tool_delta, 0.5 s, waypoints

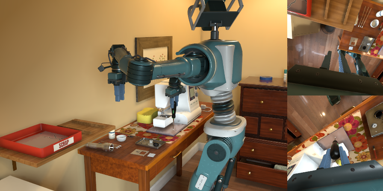R 177 429 1707, 1 97 26, -74 18 -65, 25. L -112 287 1286, 0 100 1, 48 0 88, 24. Base. Camera 1382, 0 21 98, 100 2 0

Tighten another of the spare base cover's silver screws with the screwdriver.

R499500502500500608475 L500500500500500500501 B500500500
